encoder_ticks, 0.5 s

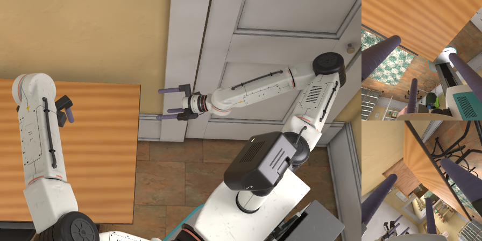R joints 93 80 57 134 -8 23 -30, 557 -184 766, 72 53 -45, -21 -45 -87, 106. L joints 152 31 35 89 -8 -102 61, 600 243 1065, 0 0 -100, 0 -100 0, 116. Torso joints 587. Camera 1 418 2240, 28 -37 -89, -70 -71 7
3103,2954,2701,3568,1958,2312,1707,106,3783,2399,2449,3057,1953,891,2737,116,587

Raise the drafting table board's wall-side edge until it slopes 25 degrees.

2866,2911,2852,3499,1528,2372,2074,106,3783,2399,2449,3057,1953,891,2737,116,587
